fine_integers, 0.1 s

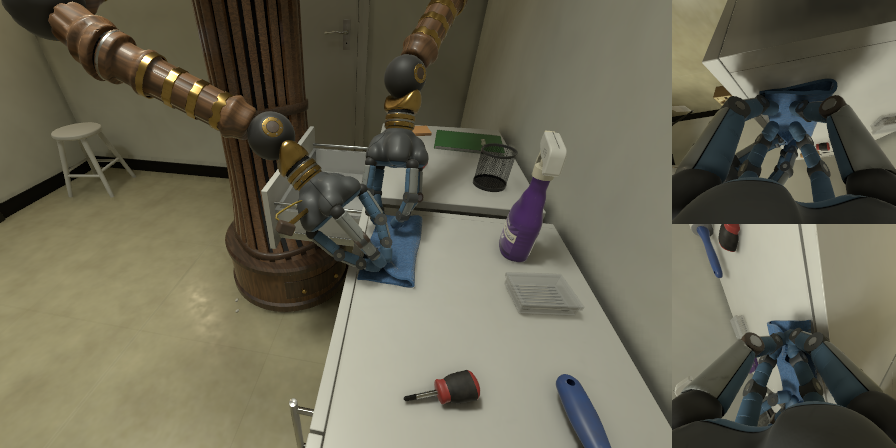R 868 -206 833, 70 32 -64, -71 45 -54, 0, tips 0 -7 179, 11 0 181, 3 11 182, -12 -3 181. L 786 -105 832, 35 -35 -87, 23 93 -28, 29, tips 0 25 179, 24 0 179, 0 -24 179, -24 0 179. Camera 1188 -504 1223, -67 45 -59, 56 83 -1
86826,-20568,83321,-13021,18670,-1926,0,0,-722,17900,1083,18,18094,278,1135,18206,-1231,-312,18055,78647,-10514,83241,2431,27000,-4602,2891,0,2459,17926,2433,47,17891,35,-2391,17941,-2436,28,17896

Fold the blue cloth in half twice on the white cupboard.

86589,-20082,83001,-13020,18669,-1916,0,0,2418,15447,-3698,2,13937,40,-3959,13953,3591,31,13978,78580,-10571,83115,2803,27086,-4039,2926,0,2482,17960,2653,180,17982,29,-2428,17953,-2429,27,17900
